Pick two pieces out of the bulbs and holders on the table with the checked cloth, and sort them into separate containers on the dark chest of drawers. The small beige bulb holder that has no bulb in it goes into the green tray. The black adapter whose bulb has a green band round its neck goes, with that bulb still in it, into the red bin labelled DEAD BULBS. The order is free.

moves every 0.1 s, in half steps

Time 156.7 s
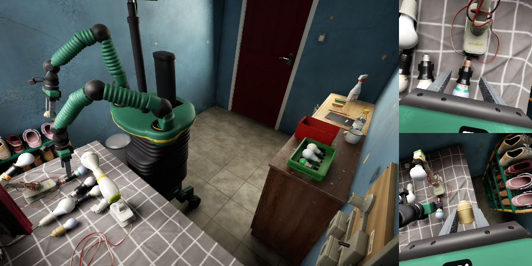C535 R293654498477594474424500566035e370552547 L320716452488598487430500571074e387597464

L499536498
L498548496e487544484
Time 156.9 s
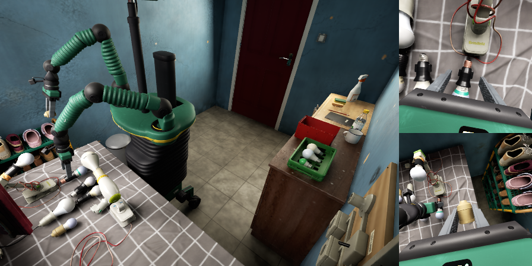C535 R293654498477594474424500566035e370552547 L320721452488598487430501571074e386600464

L498550496501500502500
L498546496
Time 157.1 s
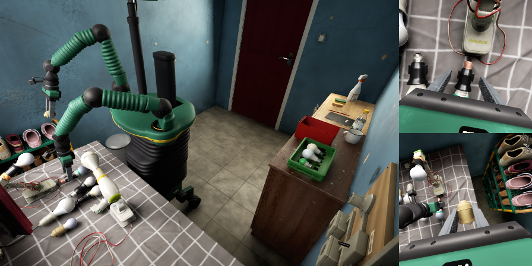C535 R293654498477594474424500566035e370552547 L319727451488599488430500571074e385605462

L498538496
L499528498e493532490
